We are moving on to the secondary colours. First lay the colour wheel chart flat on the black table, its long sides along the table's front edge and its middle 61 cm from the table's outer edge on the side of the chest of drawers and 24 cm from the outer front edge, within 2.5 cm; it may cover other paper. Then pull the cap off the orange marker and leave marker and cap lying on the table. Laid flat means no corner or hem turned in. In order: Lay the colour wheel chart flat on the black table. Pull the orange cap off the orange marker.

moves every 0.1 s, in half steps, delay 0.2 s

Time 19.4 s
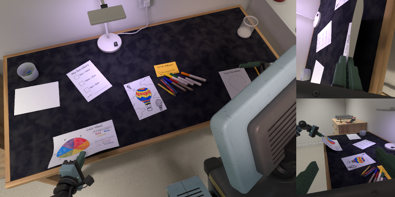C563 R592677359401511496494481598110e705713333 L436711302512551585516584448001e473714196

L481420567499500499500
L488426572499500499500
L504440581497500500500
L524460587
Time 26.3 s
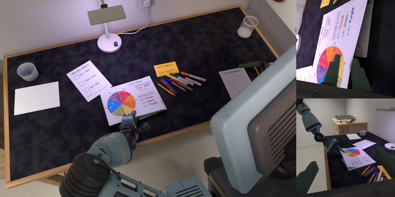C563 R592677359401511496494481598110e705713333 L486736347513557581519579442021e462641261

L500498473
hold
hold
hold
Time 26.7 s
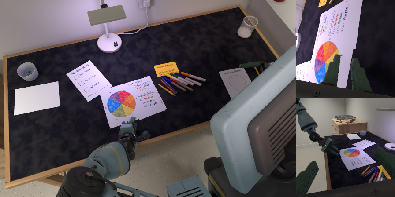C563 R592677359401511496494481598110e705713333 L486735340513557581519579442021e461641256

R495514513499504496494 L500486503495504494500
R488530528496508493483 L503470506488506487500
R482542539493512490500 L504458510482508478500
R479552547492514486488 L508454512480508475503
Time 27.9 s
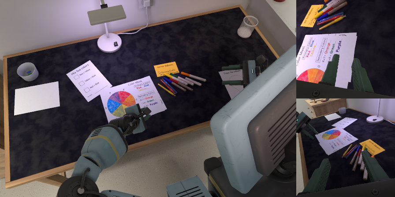C563 R582704383408537516515494599049e694714340 L508724349550569552535539415030e458649257

R480556552491516484500 L578498528478508474500
R480558552491516484490 L578498528478508474504
R480554549492516486500 L577498527480508475500
R481550545492514486496 L573498525481508477500
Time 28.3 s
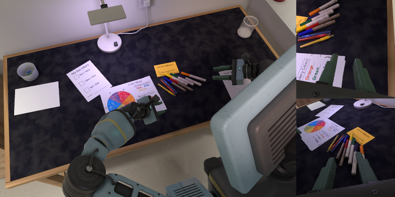C563 R577715393415547523524498597031e686715344 L523724354565566539534520408034e461654271

R486540535495512488500 L561496522484506480500
R492528524497508491500 L543498517489504485500
R494514511499504496500 L524498508495502491500
R498502504499502499500
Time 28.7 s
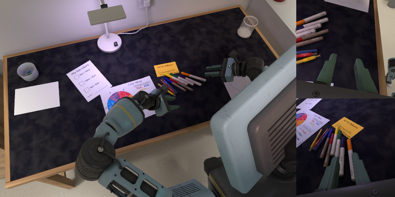C563 R574725401422556528533500594024e679716347 L537723359576559526531502405034e465659282

hold
hold
R490522504
R478546509e485514498
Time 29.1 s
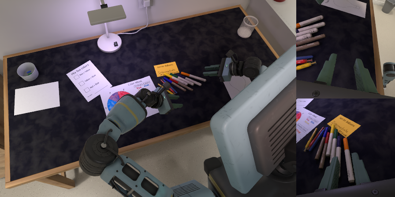C563 R574726402423557528535500594024e678716347 L539723360578557525531500405034e465660283

R474562510500502500500e479518495
R478560509
R486550505
R494536503
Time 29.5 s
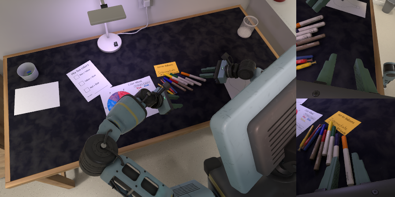C563 R569738404423557529535500594024e674720346 L539723360578557525531500405034e465660283

R499528501
R501524501
R503516500
hold
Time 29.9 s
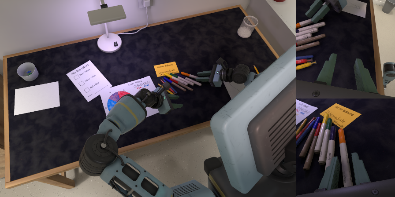C563 R568744405423557529535500594024e673723345 L539723360578557525531500405034e465660283

hold
R500506500499500499475
R500502500
R500500500
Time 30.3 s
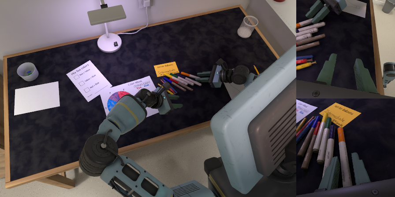C563 R568744405423556529535500594021e673723344 L539723360578557525531500405034e465660283

R500496497
R500476497
R500454497500498500500
R499450479500488500500
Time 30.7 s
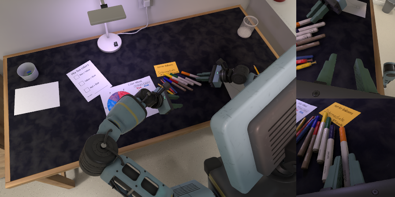C563 R568742404423557529535500594013e673722345 L539723360578557525531500405034e465660283

R494462456500476500500e512480510
R493480443500470500500
R492492439500468500500
R492498436500466500500
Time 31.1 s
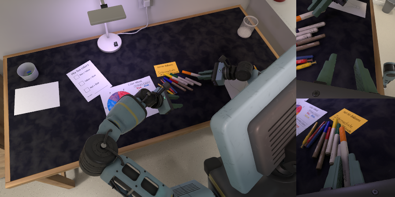C563 R567734398420557520524500597013e675719347 L539723360578557525531500405034e465660283

R494500435500464500500
R494500435500464500500
R494500435500466500500
R494500438500466500500
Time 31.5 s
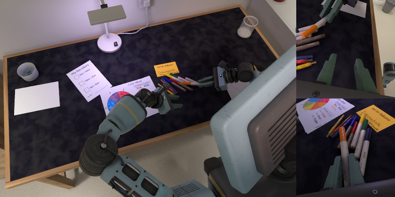C563 R566734385418557500499500600013e675720346 L539723360578557525531500405034e465660283

R496500440500468500500
R497500450500474500500
R498502463499482499500
R499500482499490499500
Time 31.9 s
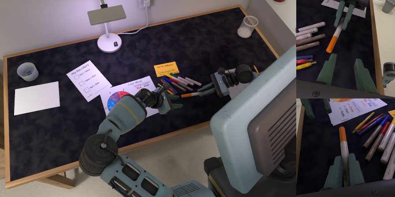C563 R565734372420557480476500597013e674720346 L539723360578557525531500405034e465660283

hold
hold
hold
L517512506
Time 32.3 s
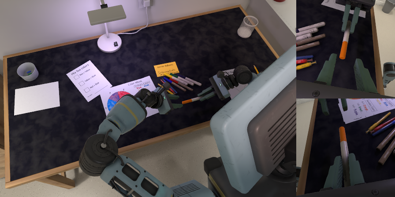C563 R565734368422557475469500595013e673720346 L539723360578557525531500405034e465660283

L534522512
L542526516
L540526517
L539526516
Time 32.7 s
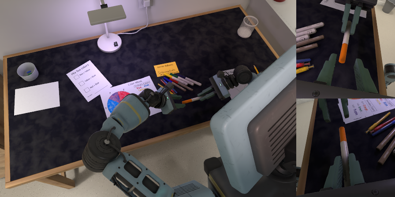C563 R565734368422557475470500595013e673720346 L546728362578557525531500405034e468662288

L534522512
L520512506
L506504503
R499500499
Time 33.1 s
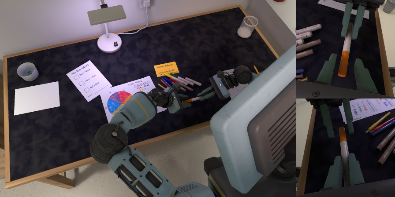C563 R565734368422557475470500595013e673720346 L552731365578557525531500405034e472665293

L500500500500500500465
hold
hold
hold
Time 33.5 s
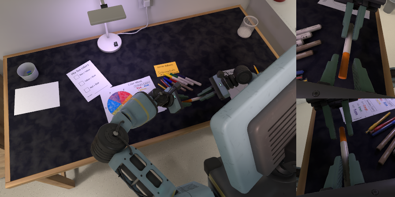C563 R565734368422557475469500595013e673721346 L552731365578557525531500405013e472665293

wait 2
R506500503e508494500 L494500497
R511500506e511494500 L490500495
R518502508e516496499 L483500494
R522502509 L478502494
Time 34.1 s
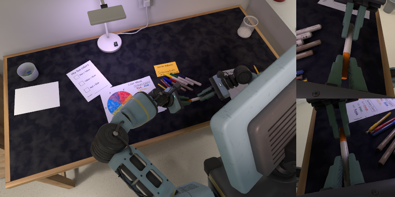C563 R565733368422557474469500595013e674720346 L552731365578557525531500405012e472665293

R524498511 L475498493
R517500506 L482500495
R521500508 L479500492
R522500506 L476500492
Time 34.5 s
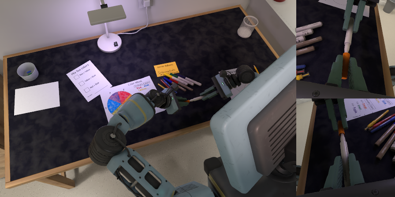C563 R569734370422557475470500595013e677719346 L547731363578557525531500405012e469665290

R515500505 L485500495
hold
hold
hold
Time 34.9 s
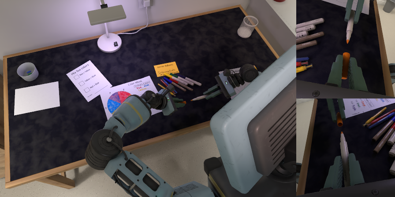C563 R572734371422557475470500595013e679719345 L544731362578557525531500405012e468665288

R497500517500510500500 L500506500
R495502535500520500500 L500512500
R493502551501528501500 L500518500
R492500559501534501500 L500518500
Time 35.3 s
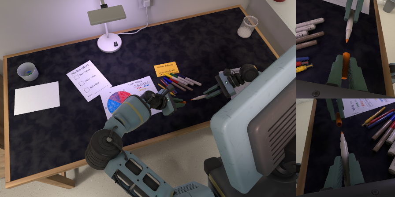C563 R572734374421558480476501597013e679719345 L544733362578557525531500405012e468666288

R492502562500536500500 L500518500
R492502562500536500500 L500518500
R492502562500536500500 L500518500
R492502562500536500500 L500516500
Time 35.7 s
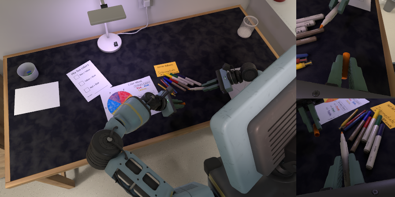C563 R570734387418557501501500600013e678719345 L544737362578557525531500405012e468668289

R492502562500536500500e487494507 L500514500
R494506561500534500500e486494508 L500514500
R496522548500526500500 L500510500
R499544531500518500500 L500508500
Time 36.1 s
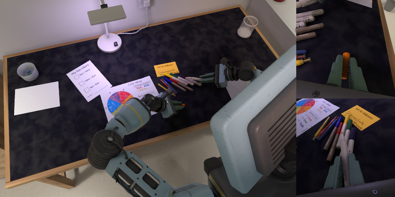C563 R569735399421557520525500597013e675718347 L544739362578557525531500405012e468671290

R500546514500510500500 L500508500
R500534506 L501508499
R500518500
hold
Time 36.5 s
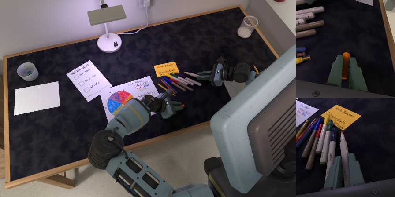C563 R568743405423557529535500594013e673722345 L544741362578557525531500405012e468672290

hold
R500502500500500500511 L500502500500500500514
hold
hold
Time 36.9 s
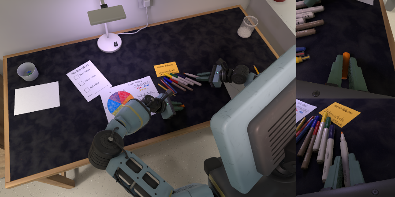C563 R568744405423557529535500594013e673722345 L544741362578557525531500405014e468672290

hold
R501498501 L499498501
R503478500 L496480501
R509454497500500500517 L493454498500500500516
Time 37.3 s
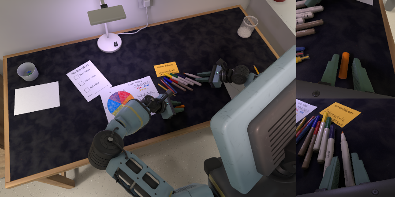C563 R569744405423557529535500594024e673722345 L544741362578557525531500405026e468672290

R522434491 L479436492
R535428484500500500537e537468507 L465430489500500500532
R546428482e545468502 L454428486
R550432481500498500522e538484494 L448432485500500500520
